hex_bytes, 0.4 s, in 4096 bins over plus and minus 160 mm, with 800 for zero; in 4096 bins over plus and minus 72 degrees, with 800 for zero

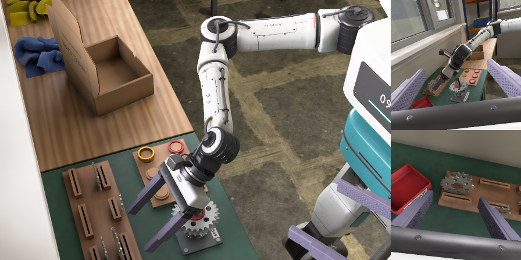R -115 1014 663, -64 71 -29, -41 1 91, 95. L 213 770 539, -71 14 69, 70 4 71, 128. Camera 1099, 0 73 69, 100 0 0

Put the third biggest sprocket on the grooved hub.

8188048BA80080080042E800800800800800800000
